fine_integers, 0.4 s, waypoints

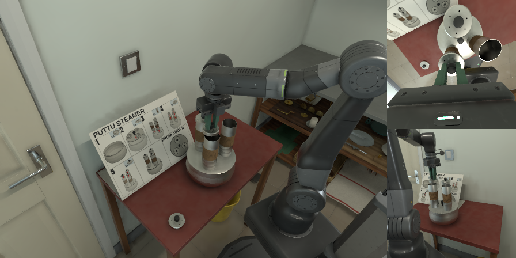R 379 183 311, 0 0 -100, 0 -100 0, 18. Base. Camera -190 590 916, 64 -38 -67, -47 -88 4
37874,18345,31088,-31410,66,-39,1826,0,0,0

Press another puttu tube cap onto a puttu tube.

36539,18240,29270,-31404,64,-40,39,2,-7,0
